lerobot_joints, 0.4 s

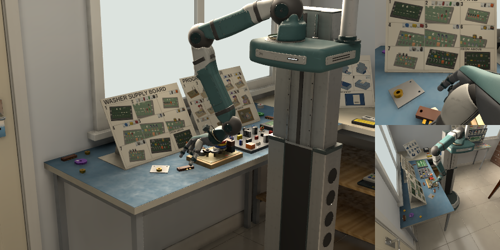R joints 71 103 104 -79 53, 216 -337 826, 59 -22 -78, -35 -94 0, 56, tips 15 -1 124, 15 95 125, 6 44 74. Torso joints 942. Base. Camera 1635 1150 1625, -66 -69 -31, -72 69 -1
{"j1.pos": 70.8, "j2.pos": 103.2, "j3.pos": 104.2, "j4.pos": -78.8, "j5.pos": 53.2, "grip.pos": 58, "thumb_x.pos": 15.2, "thumb_y.pos": -1.4, "thumb_z.pos": 124.4, "index_x.pos": 14.8, "index_y.pos": 94.8, "index_z.pos": 125.5, "middle_x.pos": 6.5, "middle_y.pos": 43.7, "middle_z.pos": 74.0, "t1.pos": 941.6, "forward.pos": 0.0, "left.pos": 0.0, "turn_left.pos": 0.0}

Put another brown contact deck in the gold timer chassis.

{"j1.pos": 68.8, "j2.pos": 107.2, "j3.pos": 98.6, "j4.pos": -81.3, "j5.pos": 58.9, "grip.pos": 39, "thumb_x.pos": 15.3, "thumb_y.pos": 11.5, "thumb_z.pos": 124.4, "index_x.pos": 14.9, "index_y.pos": 82.7, "index_z.pos": 125.5, "middle_x.pos": 6.5, "middle_y.pos": 43.7, "middle_z.pos": 74.1, "t1.pos": 941.5, "forward.pos": 0.0, "left.pos": 0.0, "turn_left.pos": 0.0}
